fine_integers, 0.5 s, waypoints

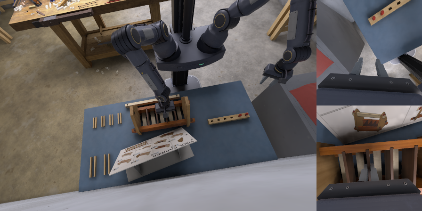R 456 -232 58, 18 -1 -98, 0 -100 1, 7. L 421 358 191, 0 0 -100, -58 -82 0, 38. Base. Camera 794 -241 947, -43 -3 -90, 15 98 -10
45598,-23202,5826,31168,0,2784,685,42128,35842,19147,29927,-9489,-55,3782,0,0,0

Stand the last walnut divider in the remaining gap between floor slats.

45551,-23241,5788,31156,-5,2779,3783,42134,35841,19136,29937,-9492,-67,3782,-1,1,1
